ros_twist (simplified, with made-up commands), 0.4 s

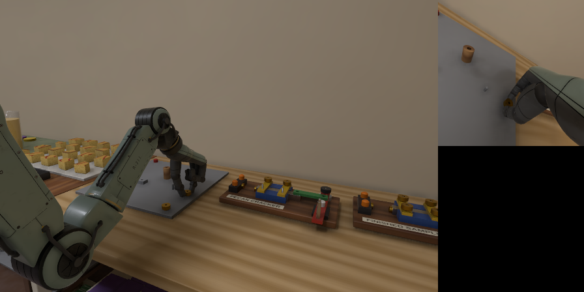R 624 -7 30, 0 0 -100, 96 -27 0, 8, tips 20 37 148, 21 75 150, 9 53 79, -13 50 71. Base. Camera -17 -432 362, 87 43 -24, 44 -90 0

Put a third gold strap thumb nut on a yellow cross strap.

twist: {linear: {x: 0.006, y: -0.021, z: 0.059}, angular: {x: 0.00, y: 0.00, z: 0.07}}
gripper: {position: 0.000}
thumb: {thumb_x: 0.000, thumb_y: 0.000, thumb_z: 0.000}
index: {index_x: 0.000, index_y: 0.000, index_z: 0.000}
middle: {middle_x: 0.000, middle_y: 0.003, middle_z: -0.004}
ring: {ring_x: 0.000, ring_y: 0.002, ring_z: -0.005}
cmd_vel: {linear: {x: 0.000, y: 0.000}, angular: {z: 0.000}}
